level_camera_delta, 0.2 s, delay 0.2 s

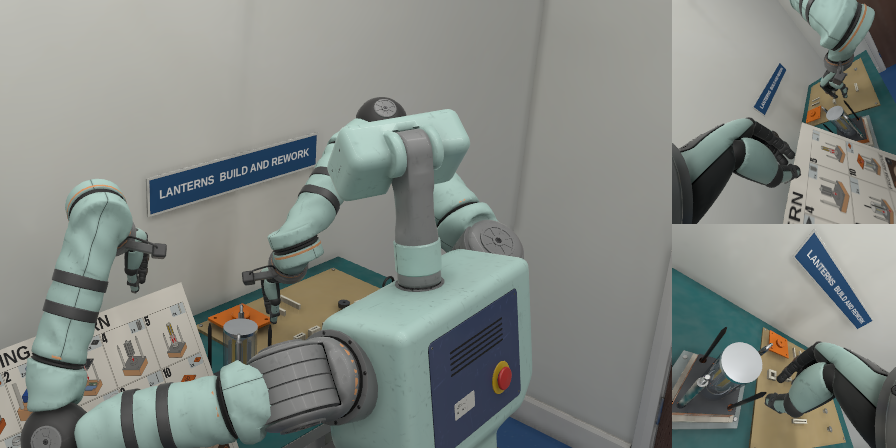R -74 783 1460, 0 100 3, -30 -3 96, 10, tips 13 23 105, 13 55 105, 6 37 61. L -264 633 1260, 1 99 17, -5 17 -98, 9, tips 13 -29 105, 18 -50 105, 4 -50 106. Base. Camera 957, 2 39 92, 100 -5 0

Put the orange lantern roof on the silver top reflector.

R500497500500500500499t500501500i500500500m500500501 L500500500500500500499i500500499m500500500 B500500500
